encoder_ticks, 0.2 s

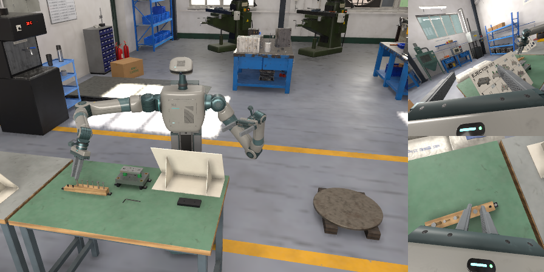R joints 78 82 -82 107 64 -75 66, 573 -609 958, 35 -25 -90, -59 -81 0, 27. L joints 6 34 46 142 -80 77 -18, 441 317 1184, 71 -70 -7, -71 -70 -13, 128. Torso joints 715. Base. Camera 2177 189 2002, -90 -2 -44, -2 100 -1
2932,2976,1115,3267,2776,1196,2793,27,2113,2431,2574,3668,1134,2928,1841,128,715,0,0,2048

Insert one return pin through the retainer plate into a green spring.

2916,2976,1108,3270,2760,1214,2806,25,2113,2431,2574,3668,1134,2928,1841,128,715,0,0,2048
